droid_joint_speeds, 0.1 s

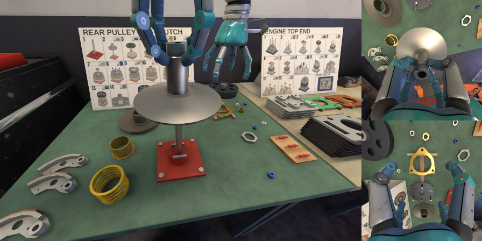R joints 97 48 -103 82 -72 68 93, 533 -215 154, 0 0 -100, -70 72 0, 118, tips 0 -66 123, 65 0 123, 0 65 123, -65 0 123. L joints 127 22 -103 98 -53 60 23, 346 -39 240, -1 0 -100, 48 -88 0, 26, tips 0 19 122, 19 0 122, 0 -20 122, -20 0 122. Torso joints 465. Base. Head -9 38. Camera 162 -14 270, 78 -13 -62, -16 -99 0

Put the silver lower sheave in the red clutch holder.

[0.00, 0.01, 0.00, 0.01, 0.00, 0.00, 0.00, 0.06, 0.000, 0.000, 0.000, 0.000, 0.000, 0.000, 0.000, 0.000, 0.000, 0.000, 0.000, 0.000, -0.01, -0.03, -0.01, 0.01, -0.02, -0.03, 0.03, 0.91, 0.000, 0.000, 0.000, 0.000, 0.000, 0.000, 0.000, 0.000, 0.000, 0.000, 0.000, 0.000, 0.000, 0.000, 0.000, 0.00, 0.00, 0.00]
